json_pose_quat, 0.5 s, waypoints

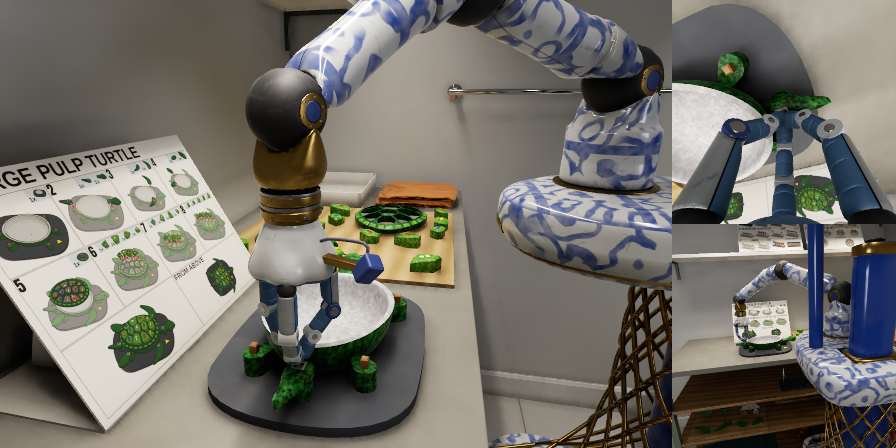R 473 437 876, 0 -1 -100, 79 61 -1, 0, tips 0 -5 145, 5 3 145, -5 4 146. Base. Camera 332 846 1149, 22 -93 -29, -97 -23 -1
{"arm": {"position": [0.473, 0.437, 0.876], "rotation": [0.001, 0.440, 0.898, -0.005], "gripper": 0.000, "thumb": [0.000, -0.005, 0.145], "index": [0.005, 0.003, 0.145], "middle": [-0.005, 0.004, 0.146]}, "base": [0.000, 0.000, 0.000]}

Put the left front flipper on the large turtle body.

{"arm": {"position": [0.475, 0.432, 0.894], "rotation": [0.001, 0.441, 0.898, -0.005], "gripper": 0.037, "thumb": [0.000, 0.020, 0.128], "index": [-0.025, -0.014, 0.118], "middle": [0.026, -0.015, 0.117]}}
